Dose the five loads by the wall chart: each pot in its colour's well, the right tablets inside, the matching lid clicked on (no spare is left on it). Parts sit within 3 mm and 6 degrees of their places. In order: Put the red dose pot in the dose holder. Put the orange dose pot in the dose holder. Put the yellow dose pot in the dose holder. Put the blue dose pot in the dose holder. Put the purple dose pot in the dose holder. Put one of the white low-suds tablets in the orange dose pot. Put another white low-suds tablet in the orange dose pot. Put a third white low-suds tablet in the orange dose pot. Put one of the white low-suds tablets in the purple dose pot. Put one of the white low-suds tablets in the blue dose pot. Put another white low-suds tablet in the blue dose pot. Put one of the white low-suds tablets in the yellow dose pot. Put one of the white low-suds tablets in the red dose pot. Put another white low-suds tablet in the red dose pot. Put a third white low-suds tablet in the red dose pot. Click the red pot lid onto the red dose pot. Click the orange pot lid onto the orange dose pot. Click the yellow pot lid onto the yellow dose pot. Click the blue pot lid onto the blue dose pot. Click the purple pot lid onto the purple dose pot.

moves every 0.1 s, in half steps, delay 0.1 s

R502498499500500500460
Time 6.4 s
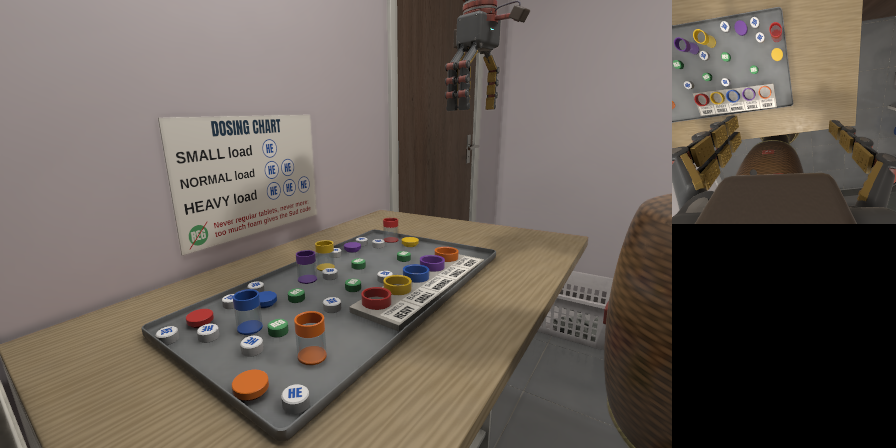C515 R575496452500600500572500569132e624378373

R495506504500500500460
R486518513500500500460
R472536525500498500500
R459552537
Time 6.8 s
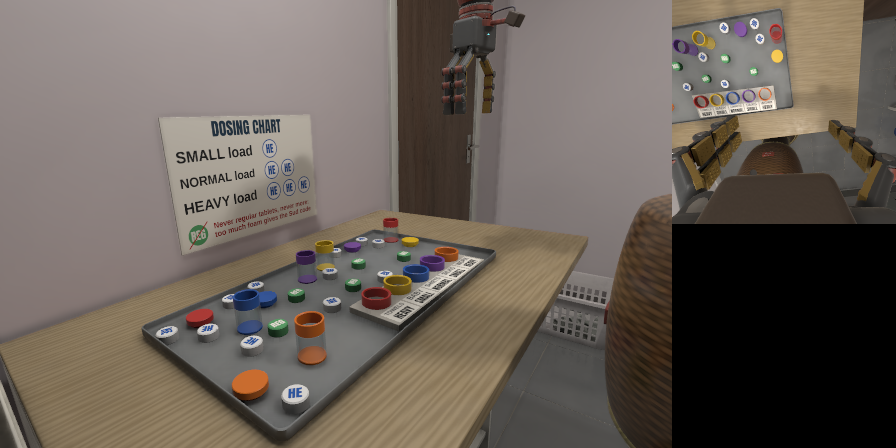C515 R573499454500600500572500569129e623379376

R450564545501496502460
R445568550501496502460
R447570549501496502460
R446570547503496501460
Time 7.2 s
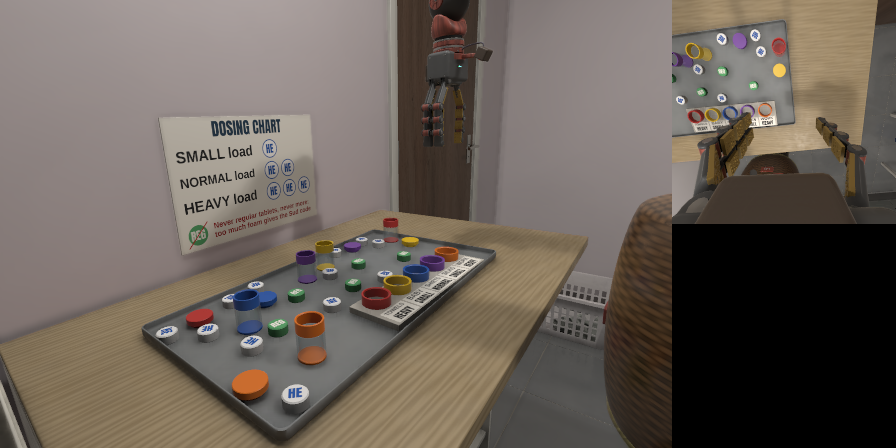C515 R562513464501600499571500571096e613385389

R446570547503496501463
R444570548
R445570550502496504500
R445572550
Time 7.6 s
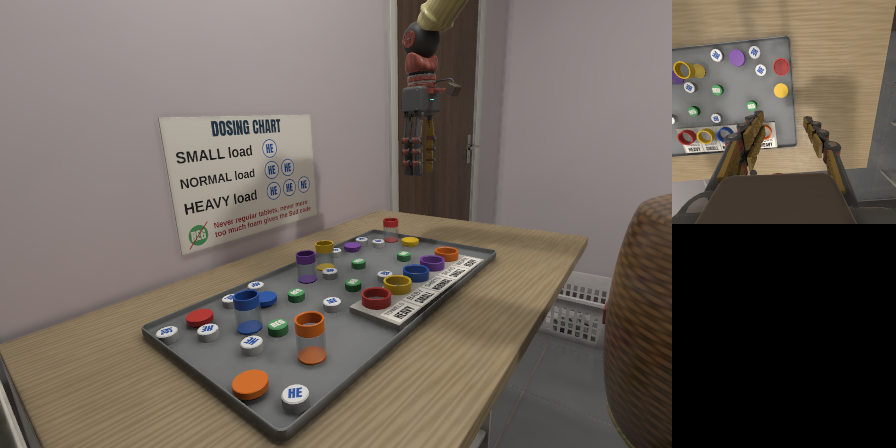C515 R550528474501600499569500572059e601396403

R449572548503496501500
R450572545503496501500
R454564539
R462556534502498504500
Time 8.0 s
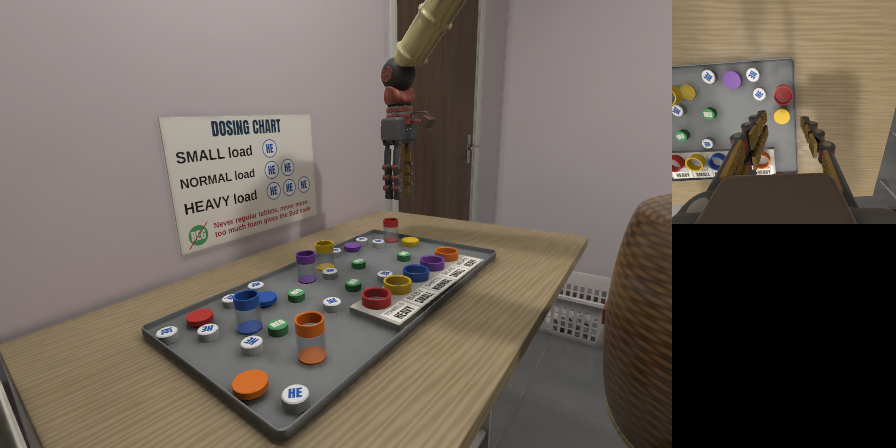C515 R539544484501600499567500574054e590409415

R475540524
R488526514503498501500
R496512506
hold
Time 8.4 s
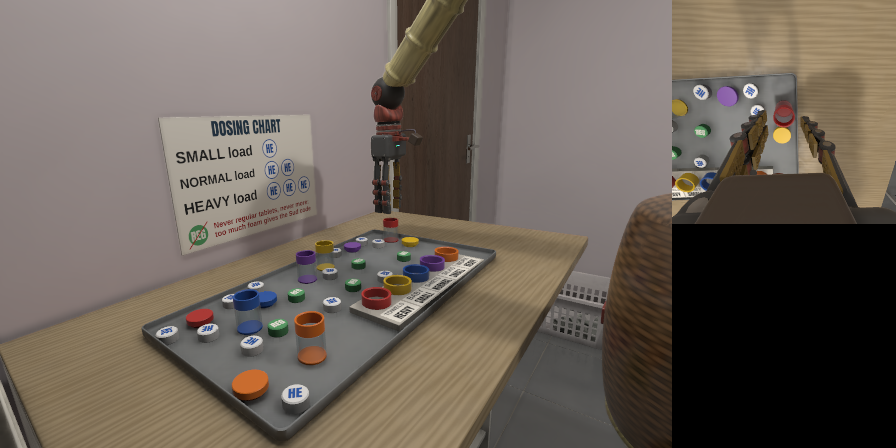C515 R534552488501600500566500575054e585419421

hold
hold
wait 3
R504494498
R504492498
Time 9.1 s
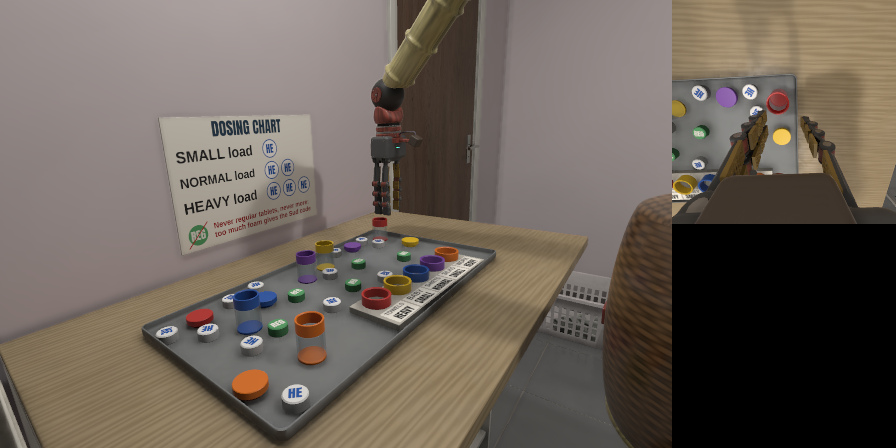C515 R534553488500600500566499575054e585419422

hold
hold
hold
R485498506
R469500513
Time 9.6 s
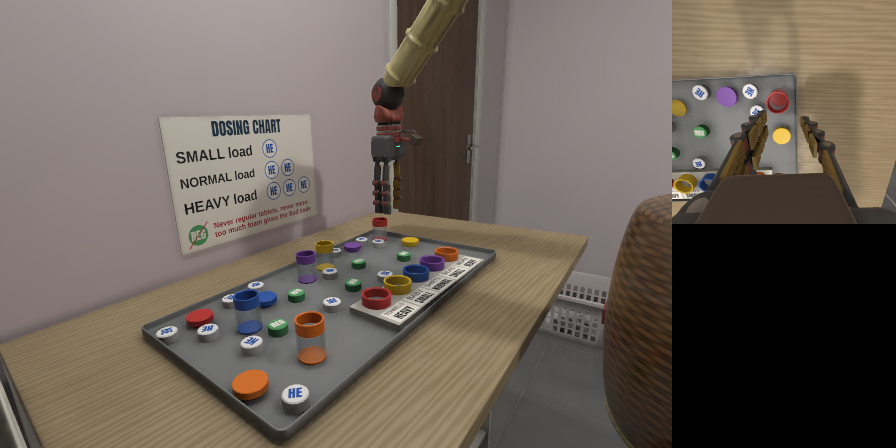C515 R534552488500600500566499575054e585419421

R466502512
R475504508
R488498503
R498496501
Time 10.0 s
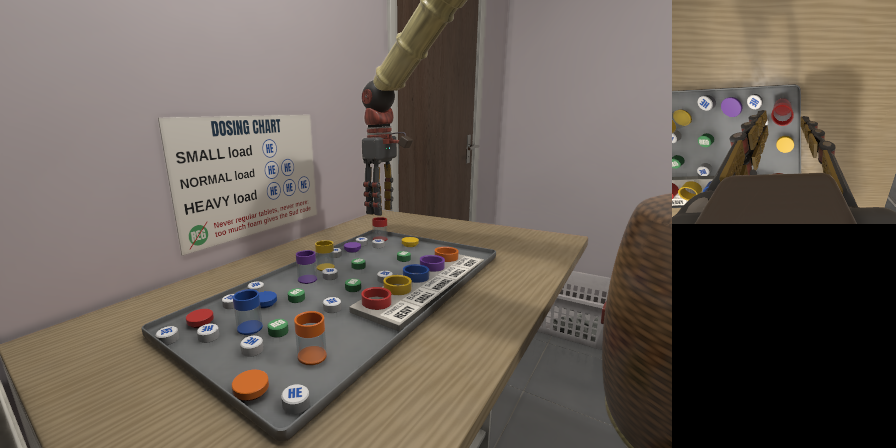C515 R528553491501600500566499575054e581423423

hold
hold
R502514499
R502532499
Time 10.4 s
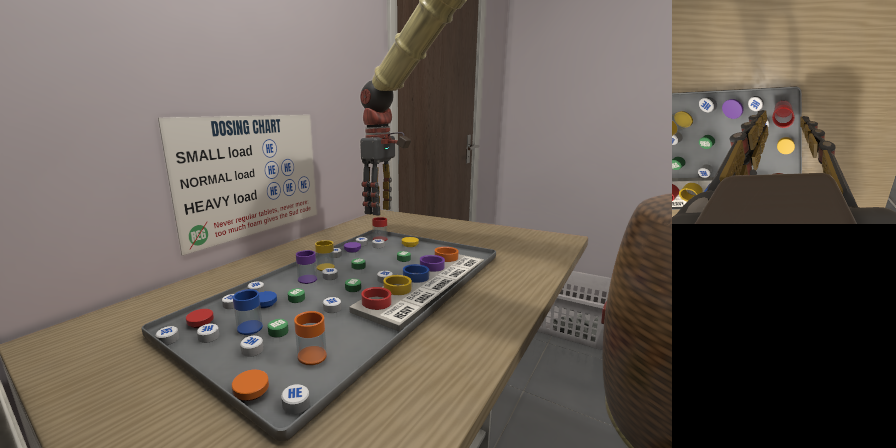C515 R527553491500600500566499575054e581423423

R503540497
R502532499501500502482
R504520498
R504508498
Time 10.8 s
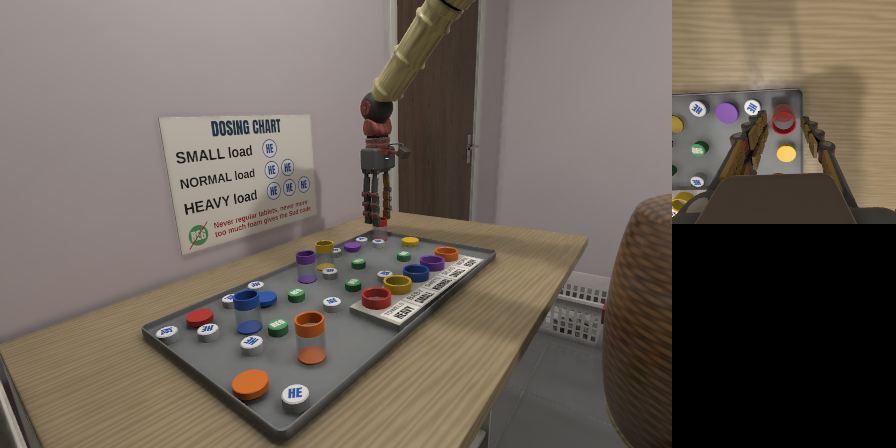C515 R527560491500600500566500575054e580427425

R502500499500500500500
hold
hold
hold
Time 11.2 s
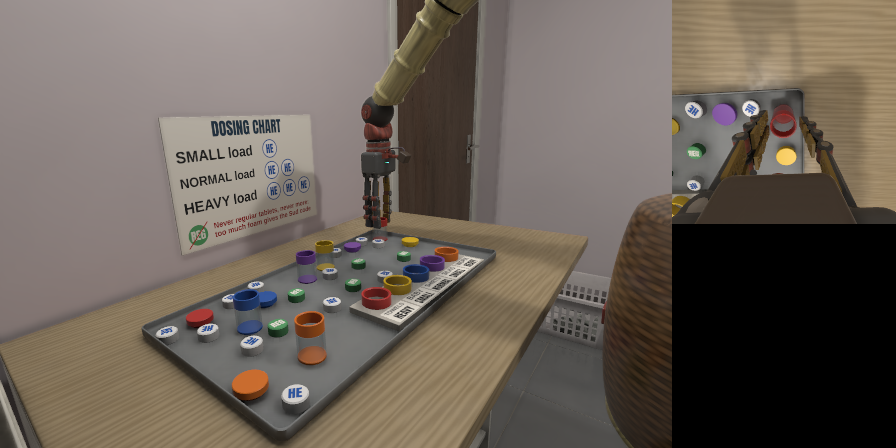C515 R527562491500600500566500575047e579428426

hold
R504496498500500500494
hold
hold
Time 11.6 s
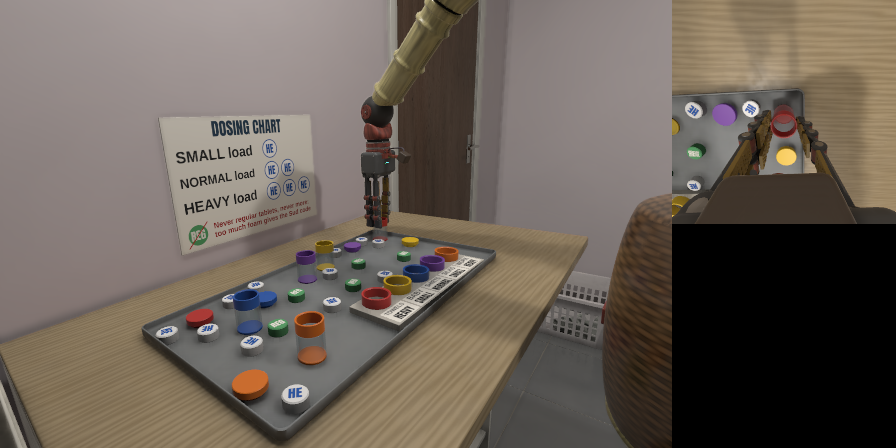C515 R527562491500600500566500575040e579428426

hold
R500478496
R498458486
R495442459
R494444426
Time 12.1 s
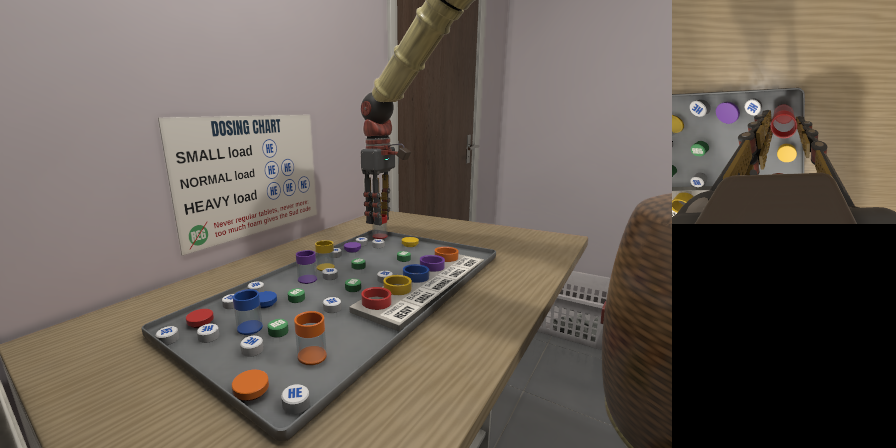C515 R527558490500600501566500575039e580425424

R492452405
R488462396
R486474393
R488480392
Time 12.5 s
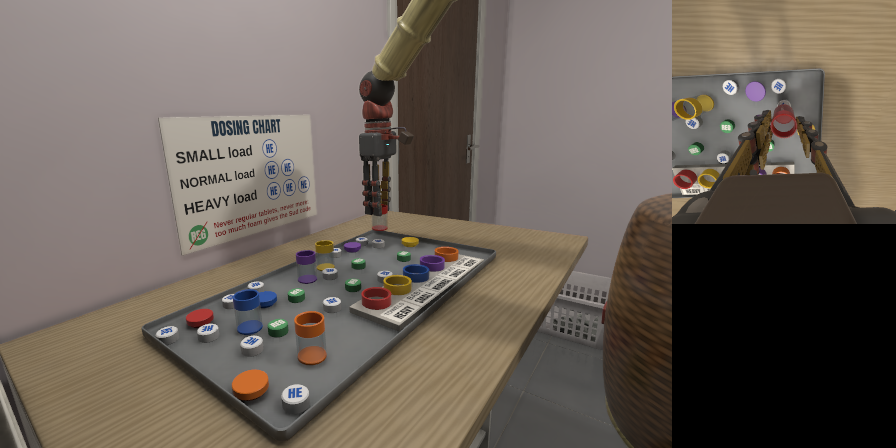C515 R525549473500600501566499575039e581414412

R488486392
R489488389
R489490389
R490492391
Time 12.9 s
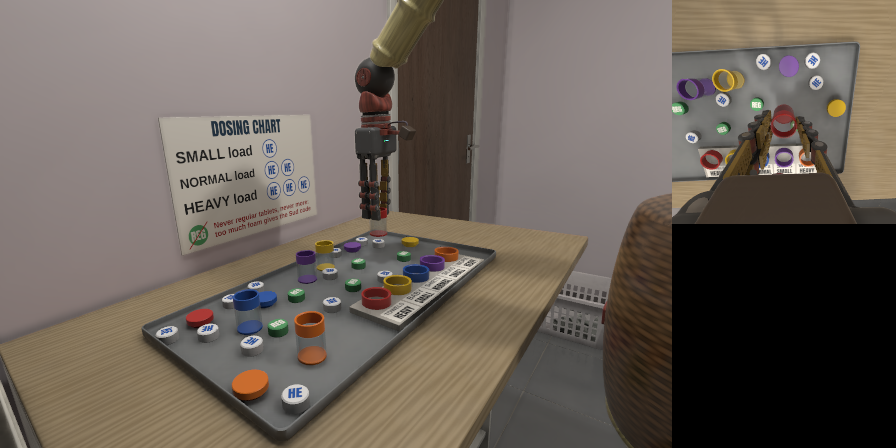C515 R522546450500600501566499575039e581406399

R488496392
R488498392
R488500390
R489502389
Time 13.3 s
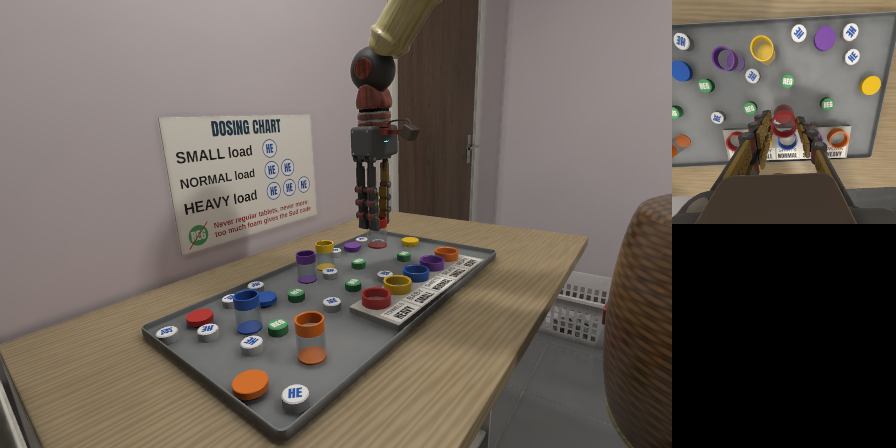C515 R519546427500600501566499575039e581401388

R490504391
R488506396
R491512408
R494514424
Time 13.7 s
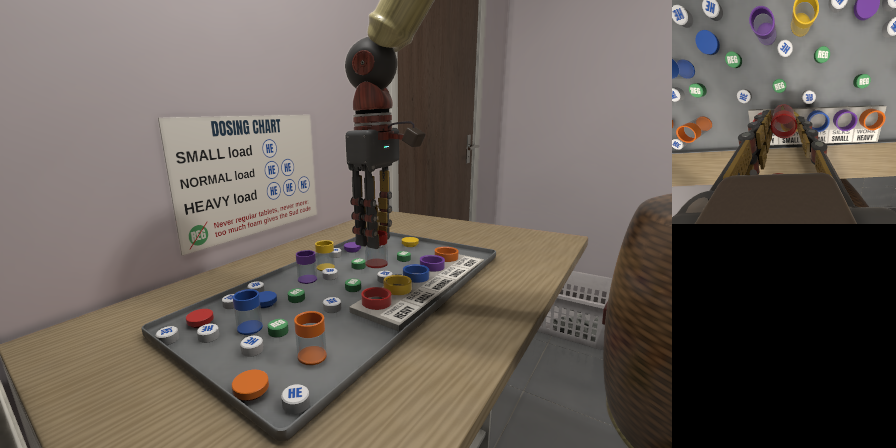C515 R516547404500600501566499575039e579399377

R497514451
R498512475
R501506491
hold
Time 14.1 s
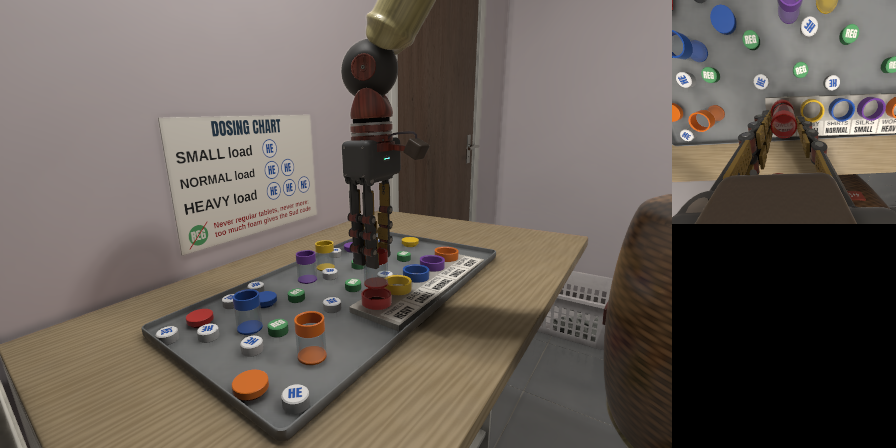C515 R514551393500600501566499575039e577400372

hold
R504504498
R503510497
R504516498
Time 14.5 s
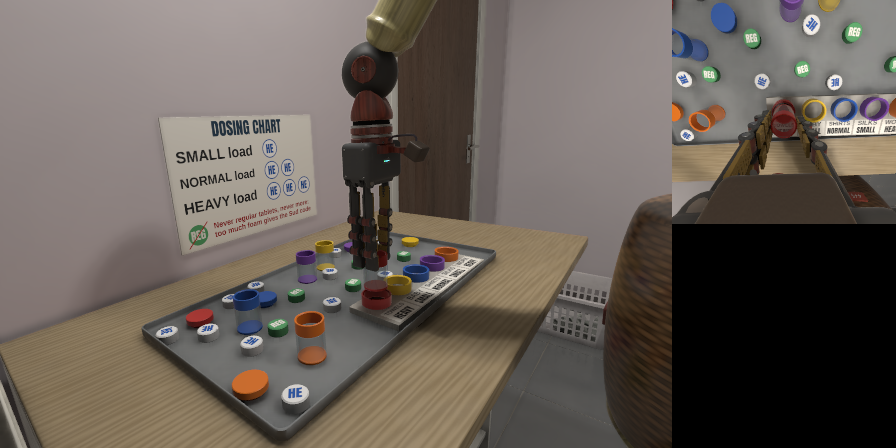C515 R514552393500600500566500575039e577401372

R504518498
R504522500
R503520501500500500514
R503512501
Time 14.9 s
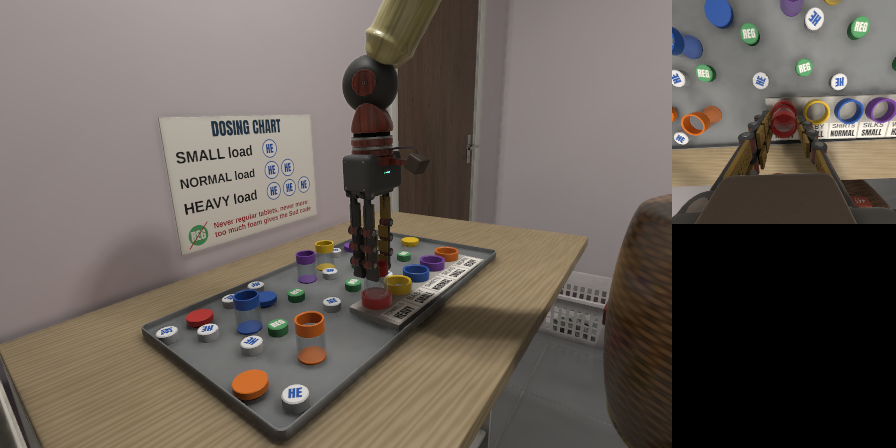C515 R514556392500600500566500575039e574403373

R504504498
hold
hold
hold
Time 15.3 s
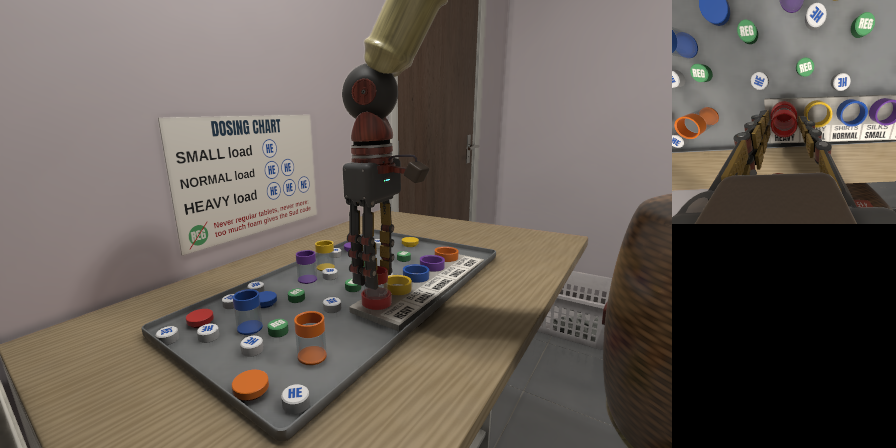C515 R514558392501600500566499575051e573404373

hold
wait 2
R503478501
R498458496
R483450477
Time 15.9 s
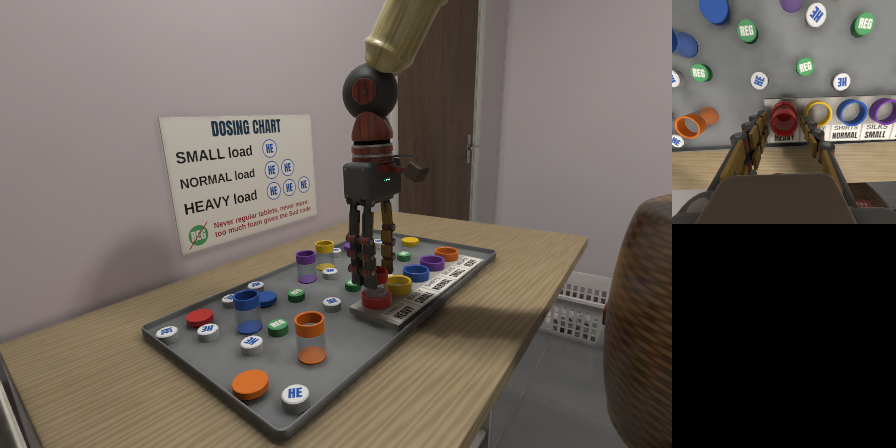C515 R514557392501600500566499575054e573404373

R465460454
R447474433500500500500
R434486422
R431496416
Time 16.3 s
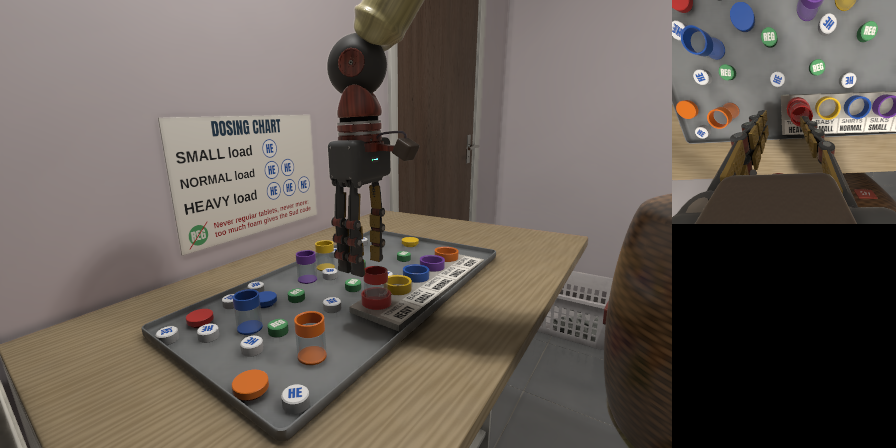C515 R507549384500600500566499575054e574401368

R434502417
R443508429
R455510441
R473512462
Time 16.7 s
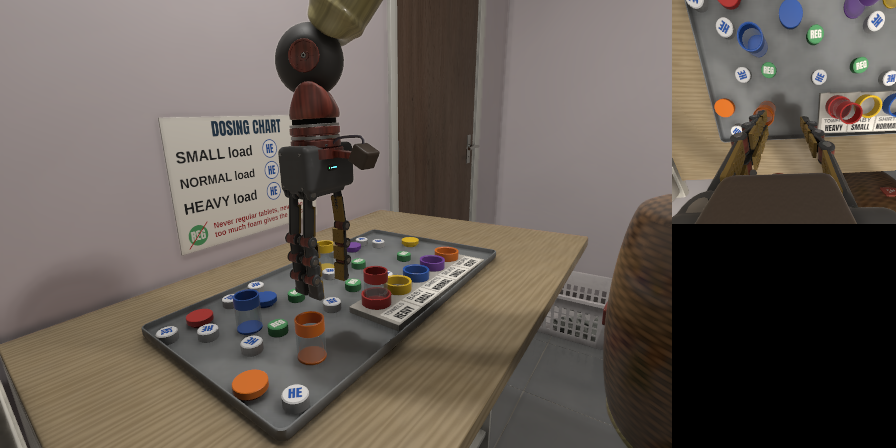C515 R493550367501600501566499575054e566406360

R484510478
hold
R501500497
hold
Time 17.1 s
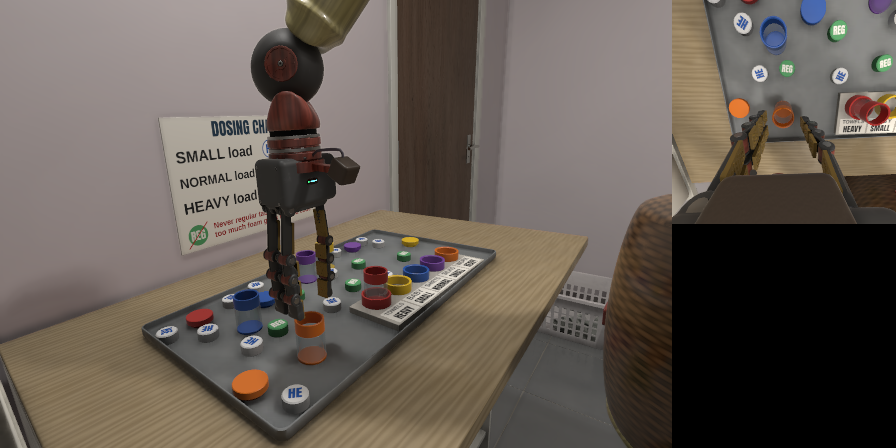C515 R488553362501600500566499575054e562409357

hold
R504512498
R504528498
R504538498
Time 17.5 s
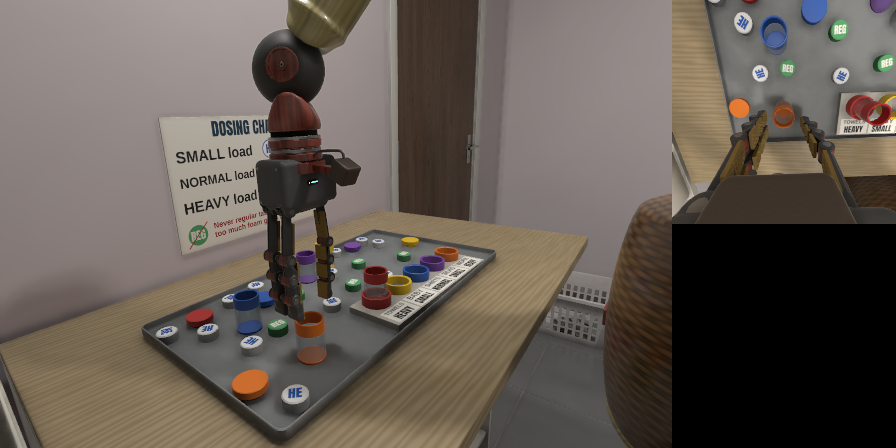C515 R488554361500600500566500575054e562410357

R502532499500500500482
R502518499
R504506498
R504498498
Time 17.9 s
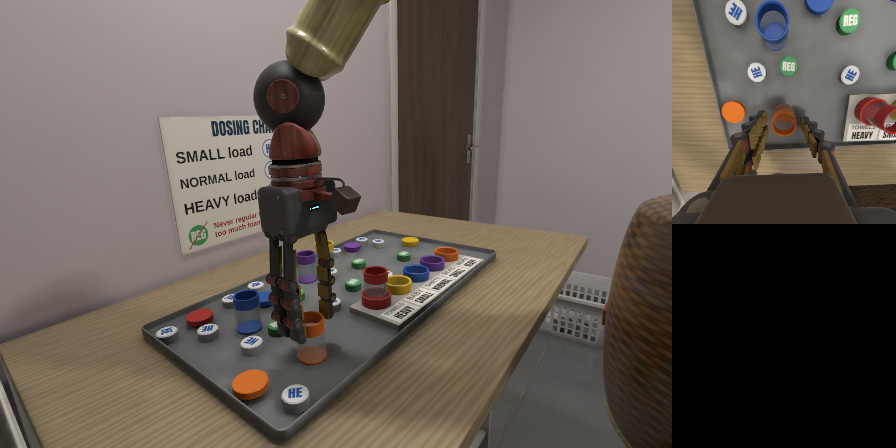C515 R488561361501600500566499575054e558414357

hold
hold
hold
hold
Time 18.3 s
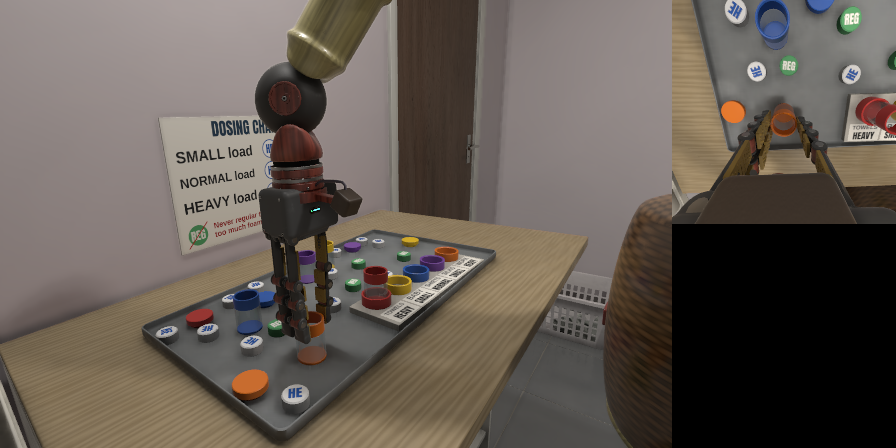C515 R488562361501600500566500575040e558414357

hold
R503476503501500502494
R507454506
R519428518
R535418535500498500500
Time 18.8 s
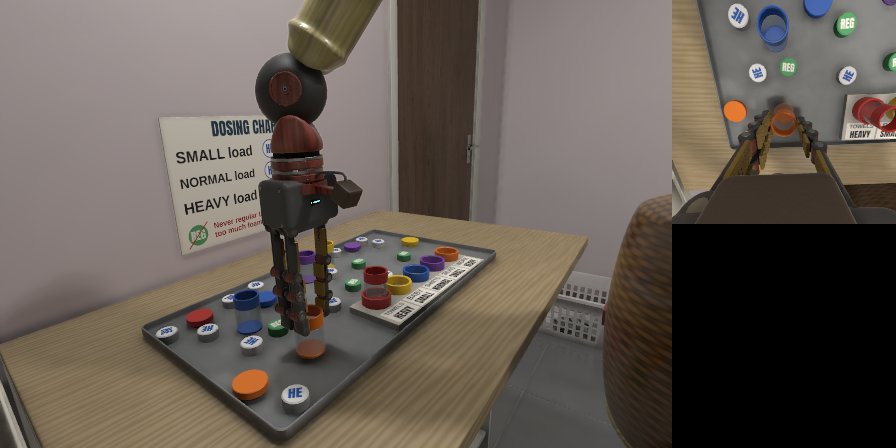C515 R488558362500600500566500575040e561411357

R550422555499496498500
R563440571499496498500
R569460579499496498500
R573470584501494497500
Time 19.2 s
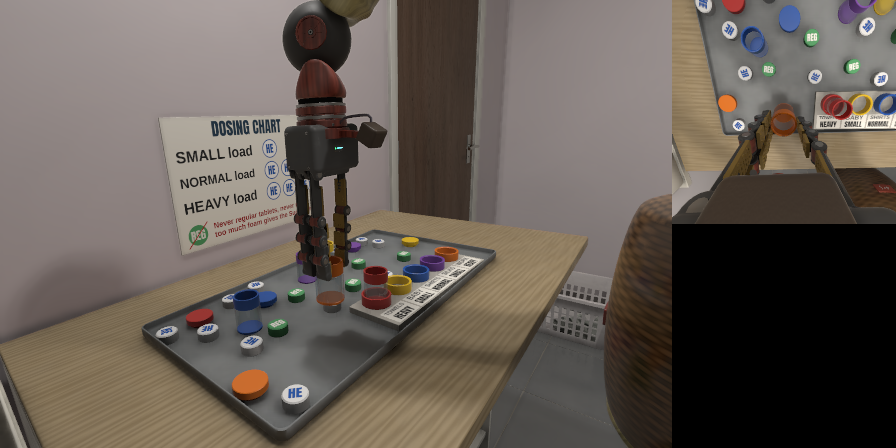C515 R498543372499600500564501577039e573400362

R574480586502494499500
R576486585502494499500
R576494585
R577498587502496499500
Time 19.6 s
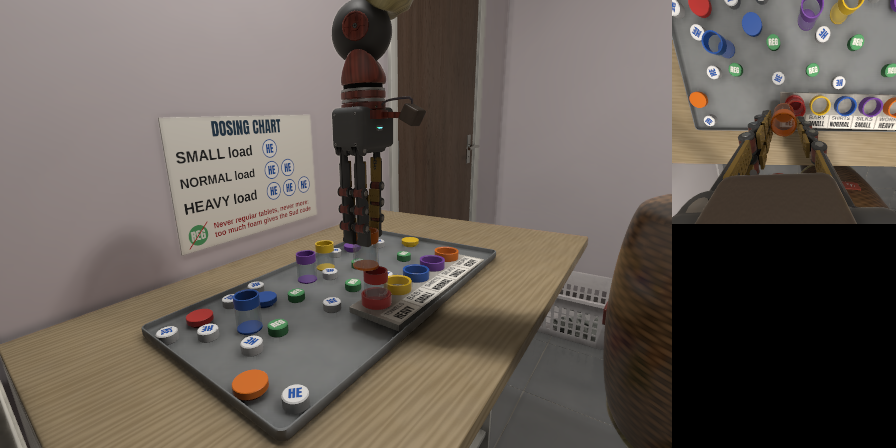C515 R512539389499600499561501579039e584395369

R578504586502494499500
R578506586502494499500
R577508587501494497500
R577512587501494497500
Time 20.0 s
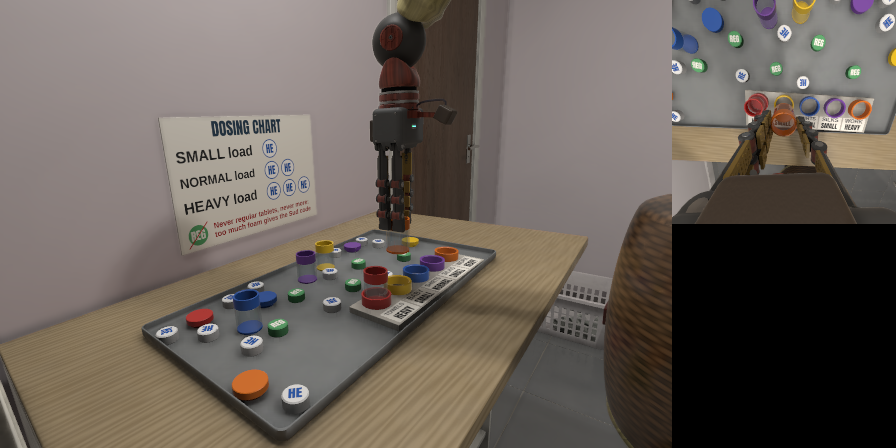C515 R528540407499600499558501581039e592392376

R576516585e513504545
R576518585504496498500
R575522583504494498500
R574526581502494499500
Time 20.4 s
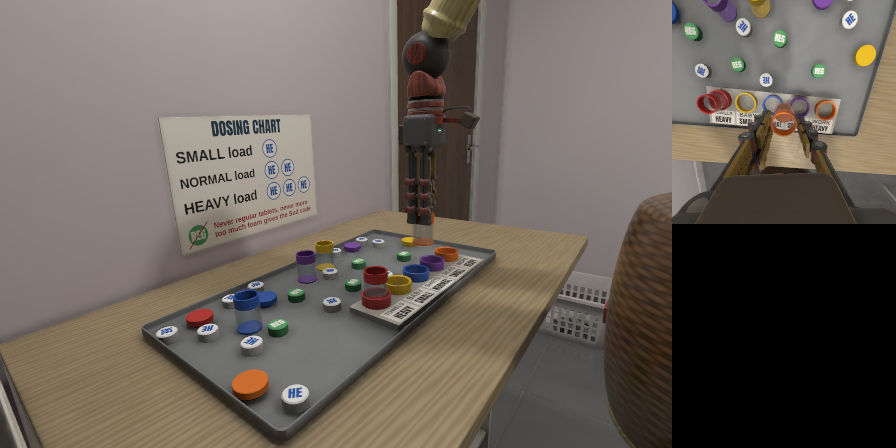C515 R543543424500600499555501583039e596392384

R563528571502496499500
R551526559502496499500
R535524537
R522518521
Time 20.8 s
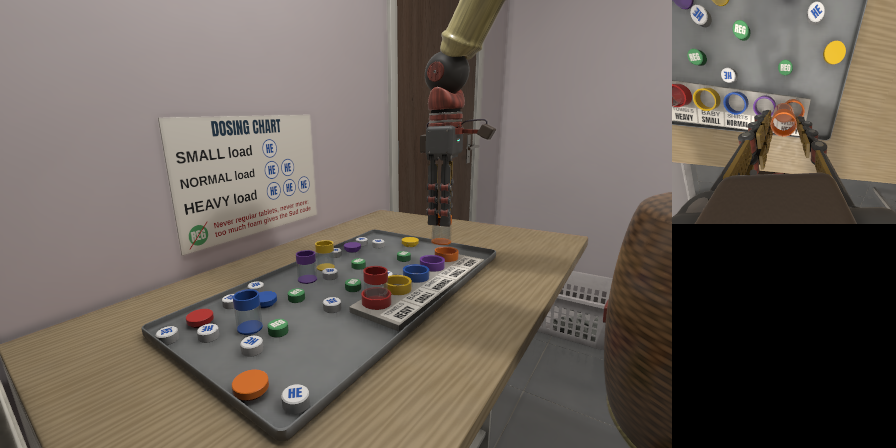C515 R556548439500600500553501585039e599395393

R510508509
hold
hold
R501506497
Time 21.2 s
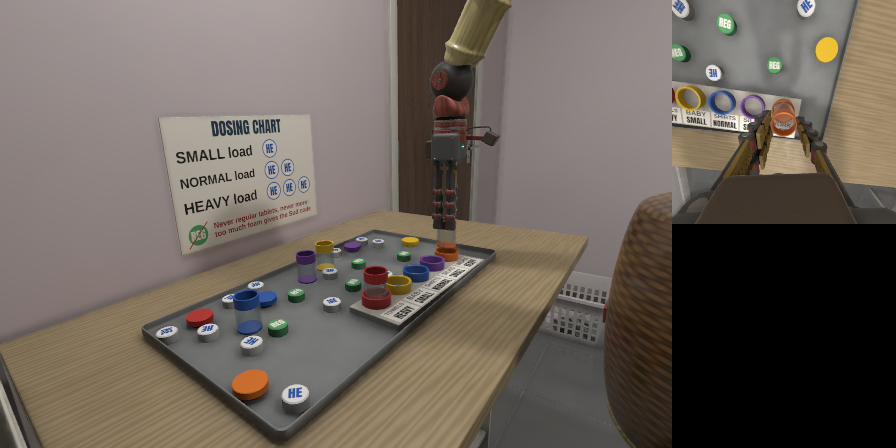C515 R559551442500600500552500585039e599397396

R502514495
R503518497
R504518498
R504520498
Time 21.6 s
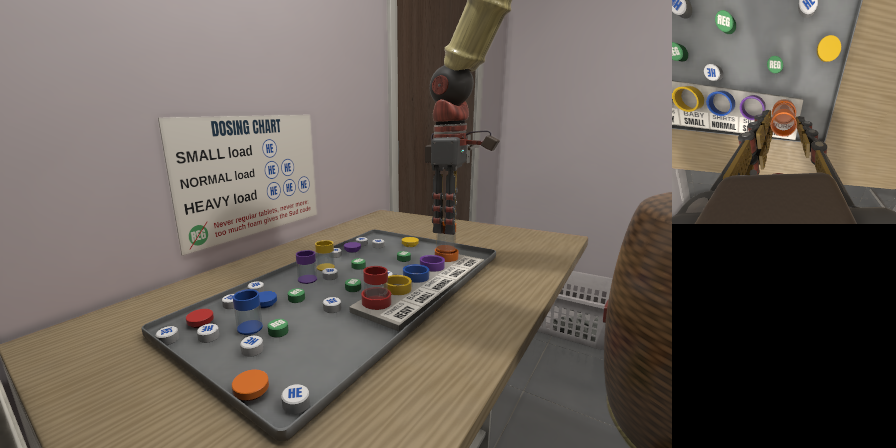C515 R558554441500600500552500585039e598398397

R502522499500500500514
R502514499
R502506499
hold
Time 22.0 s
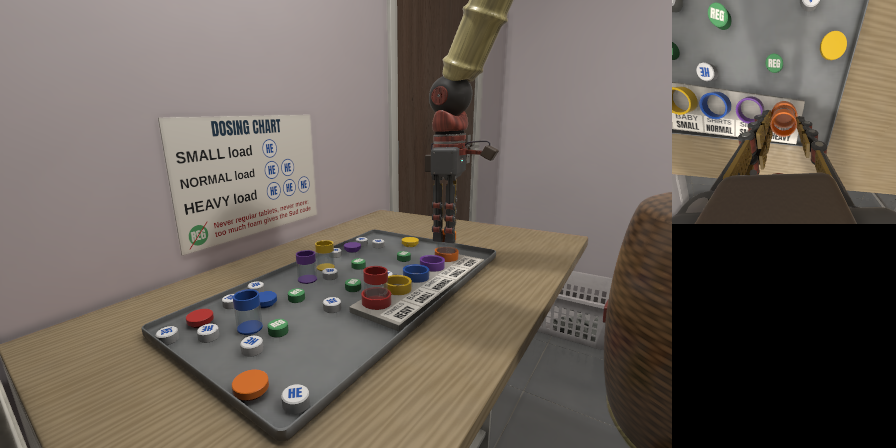C515 R558558441501600500552500585039e596401399

hold
hold
hold
hold
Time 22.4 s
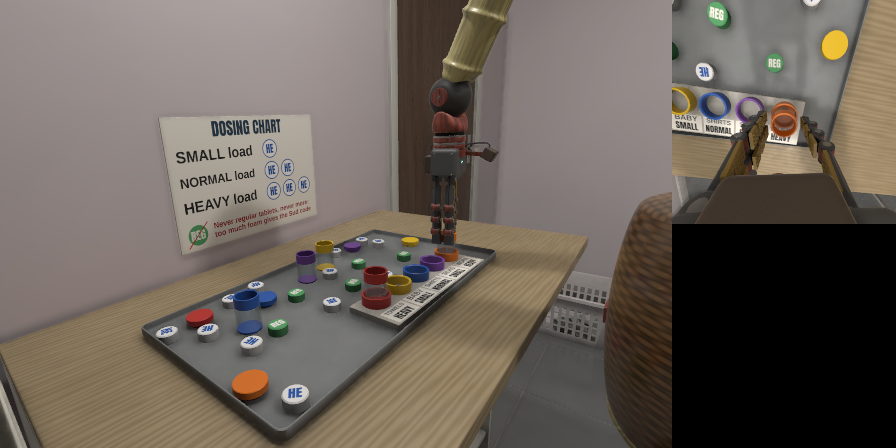C515 R558559441500600500552500585054e596401399

hold
R504480498
R498462501500498500500
R477450501500490500500
R451454502500482500500
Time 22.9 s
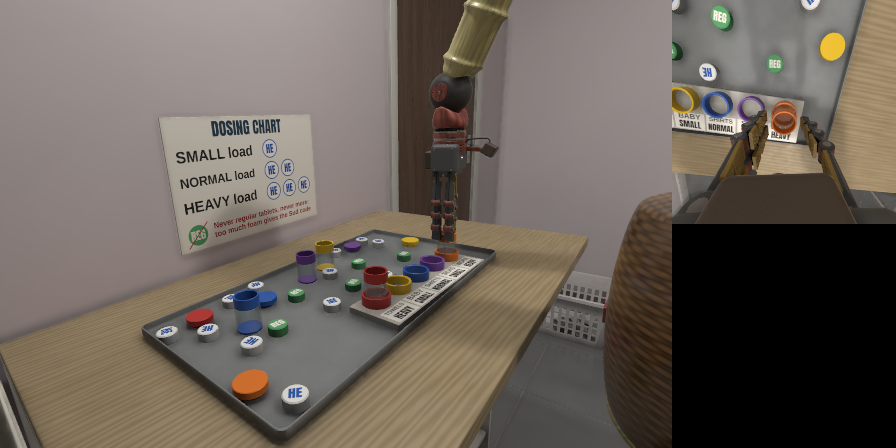C515 R558555441500600500552500586054e597399398

R423466503500474500500
R406478504500470500500
R399486504498466501500
R399490504499466503500
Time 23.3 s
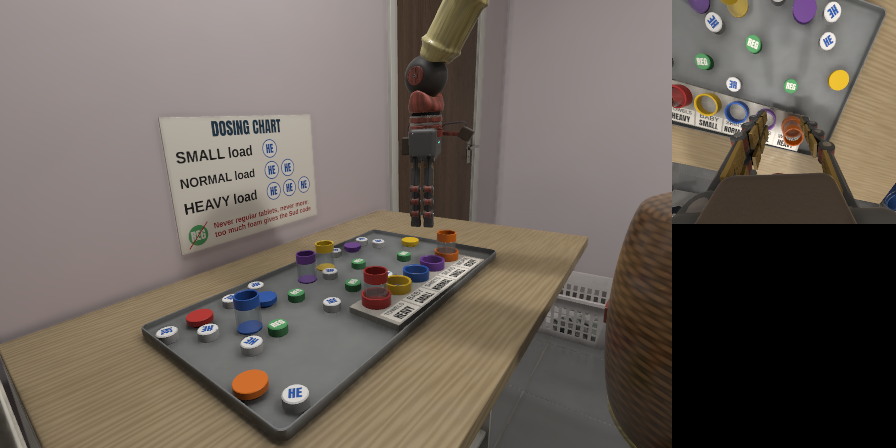C515 R544548442501600501537499593054e592399395

R401494503501466502500
R401496503501466502500
R401500503499464503500
R401504503499466503500
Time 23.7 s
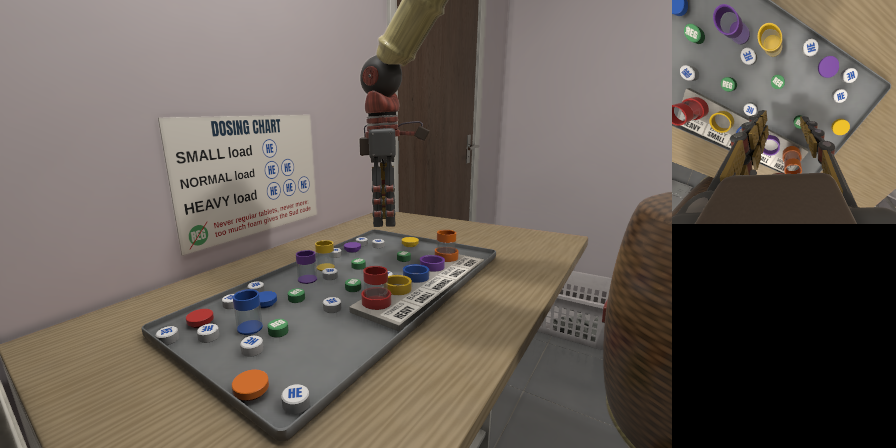C515 R522547443501600500512499599054e581405396

R404508504501466502500
R406510504501468502500
R421512504501472502500
R438514503499478503500
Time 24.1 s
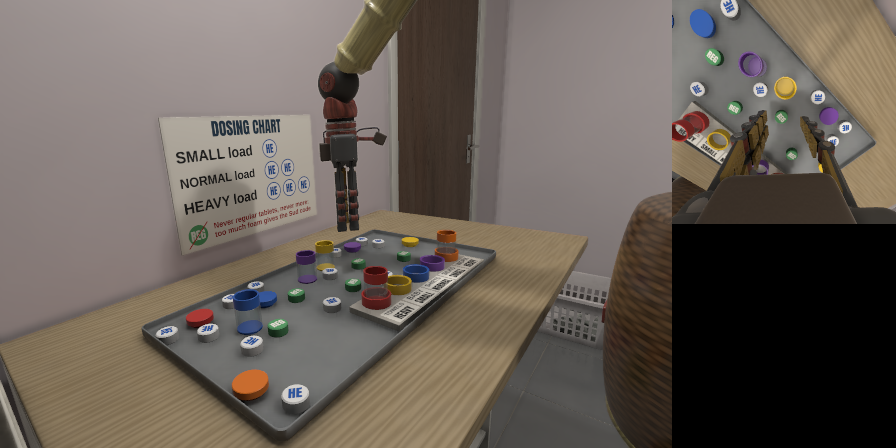C515 R501549444501600500488500599054e569414398

R464514502499486503500
R483512501
R496504500502498504500
hold
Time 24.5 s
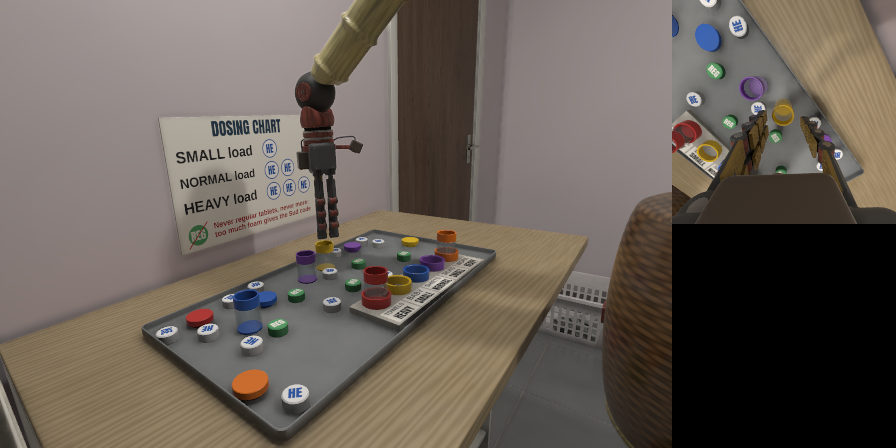C515 R491553444501600500477501597054e563421399

hold
R504498498500500500500
R502500499
R501514497
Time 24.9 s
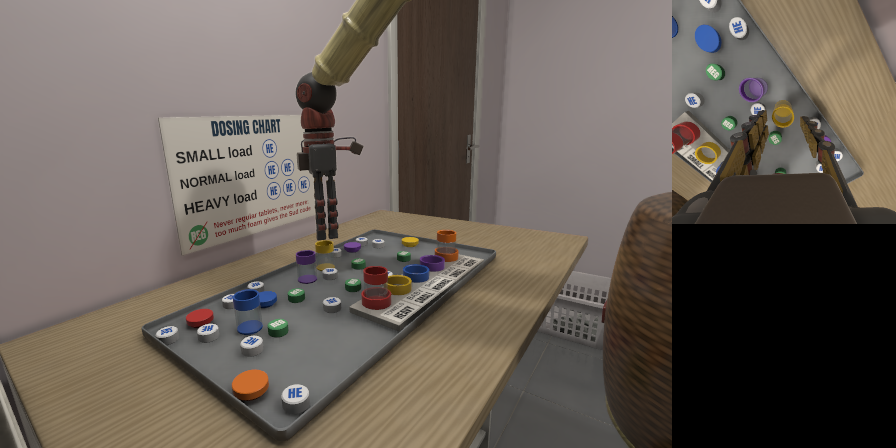C515 R491553444500600500476500597054e563421399

R503528497
R505536496
R502532499500500500482
R502520499
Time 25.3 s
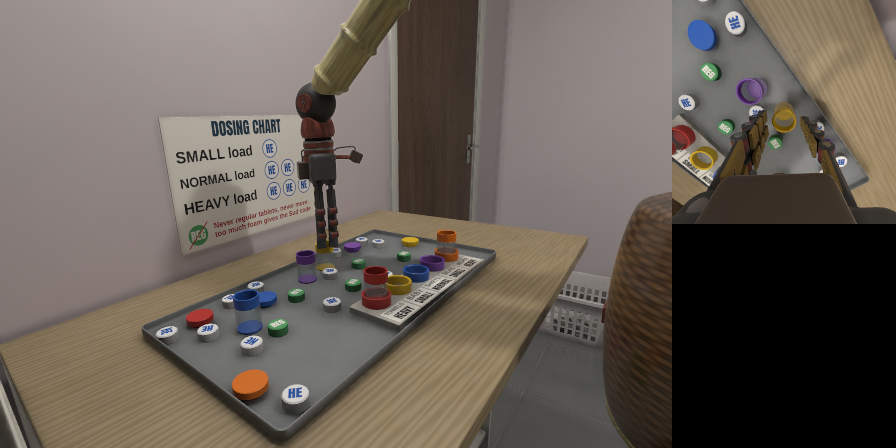C515 R491559444500600500476500597054e561424400

R504508498
hold
R504498500
hold
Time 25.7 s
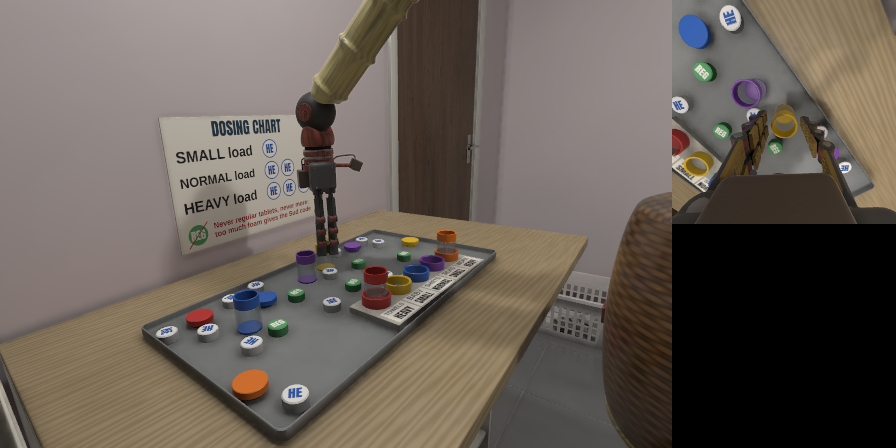C515 R491562444500600500476500597052e560426400

hold
hold
hold
R506478498501500502494
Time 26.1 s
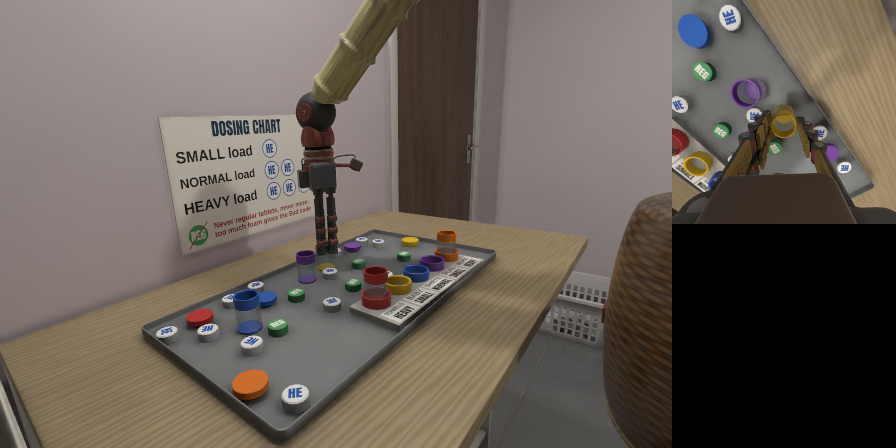C515 R491562444500600500476500597040e560426401

R509456492
R525438472
R546438450
R563450434
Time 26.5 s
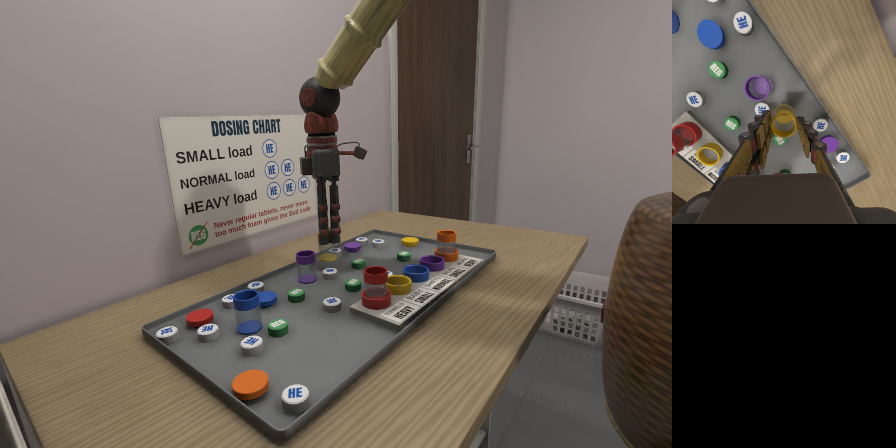C515 R494554440499600501476499597039e564420398

R572464425499500498500
R576480419
R574488418
R574496420
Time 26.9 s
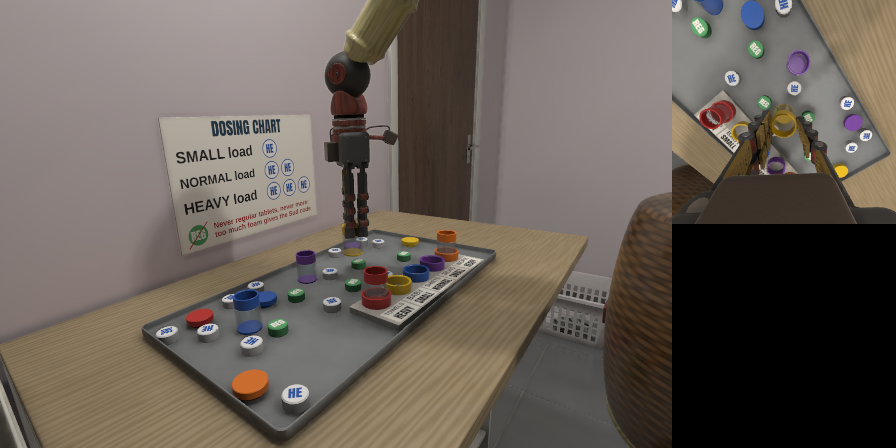C515 R508548424499600501476499597039e574406388

R573502423
R565506433
R552512445
R534512463
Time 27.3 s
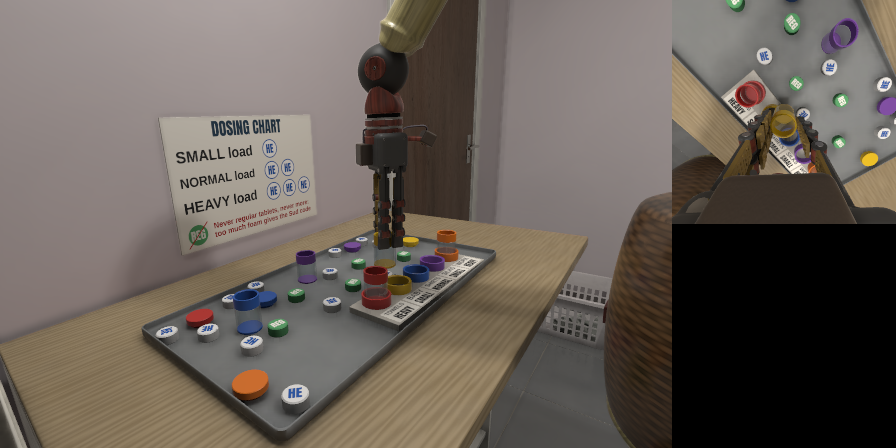C515 R522549409499600501476499597039e582399380

R520512481
R508506492
hold
R504496498
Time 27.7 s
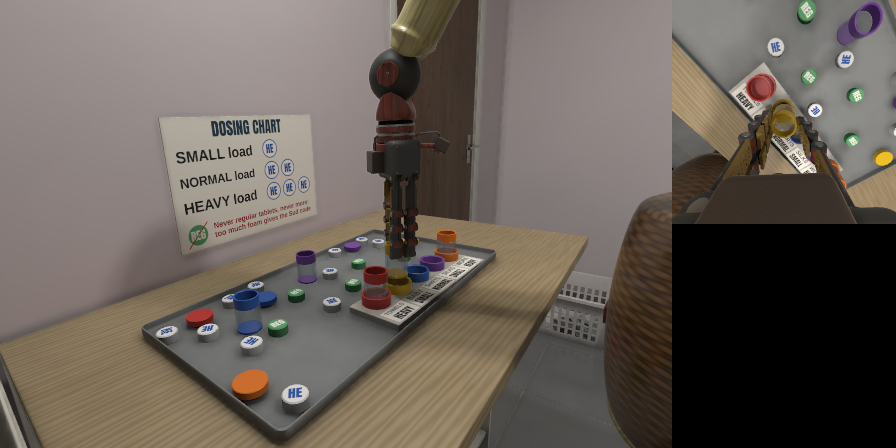C515 R525552405500600500476500597039e583399378

hold
hold
hold
R503504501
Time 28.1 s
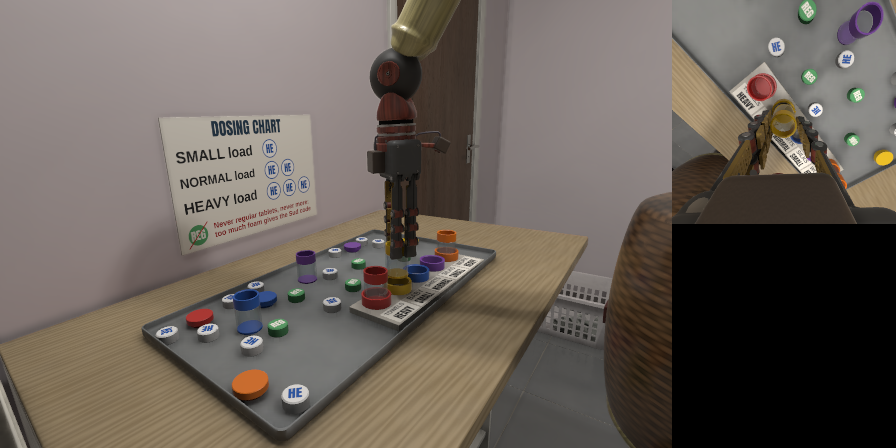C515 R525552405500600500476500597039e583399378

R504510500
R506516498
R504518498
R504520498
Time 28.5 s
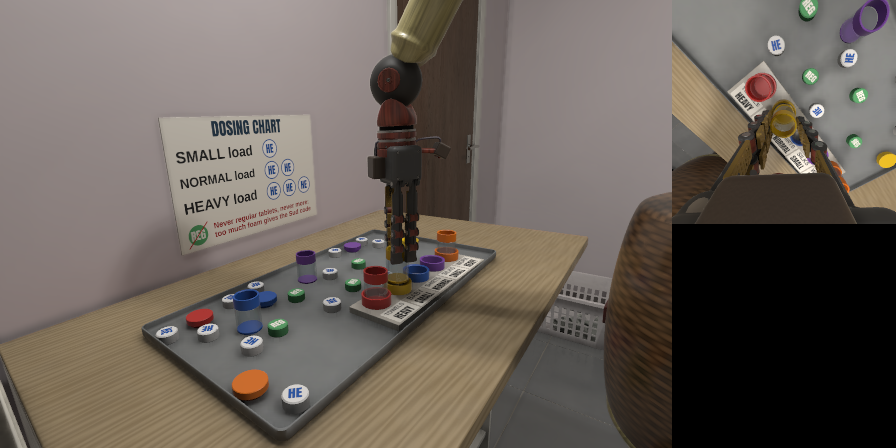C515 R525554405500600500476500597039e582400379

R503520501500500500514
R503514501
hold
R504498498
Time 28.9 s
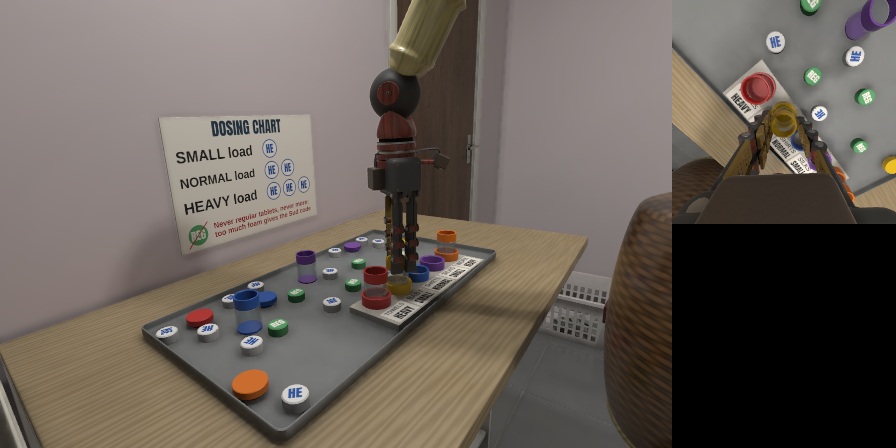C515 R525559405500600500476500597041e579403380

hold
hold
hold
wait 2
R503480501
